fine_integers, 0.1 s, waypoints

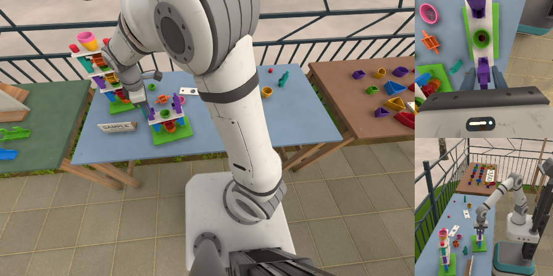R 423 360 207, 0 0 -100, -97 -24 0, 36. Base. Camera -11 145 703, 49 -4 -87, -8 -100 0
42284,35997,20690,24682,-19419,44,3579,0,0,0

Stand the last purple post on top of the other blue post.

42265,36005,20840,24714,-19415,-20,3787,40,8,-9
